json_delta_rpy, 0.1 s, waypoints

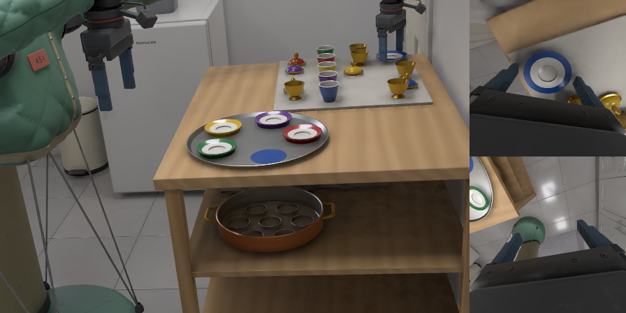R 513 -431 243, 0 0 -100, 0 -100 0, 110. L 1002 533 30, 0 0 -100, -41 -91 0, 110. Base. Camera 973 -1500 594, -22 89 -40, 98 19 -9

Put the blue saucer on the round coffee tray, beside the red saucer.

{"right": {"position": {"x": -0.2, "y": -0.4, "z": -0.1}, "rotation": {"roll": 0.0, "pitch": -0.1, "yaw": 0.0}}, "left": {"position": {"x": 0.0, "y": 0.8, "z": -5.6}, "rotation": {"roll": -0.1, "pitch": 0.0, "yaw": 0.3}}}
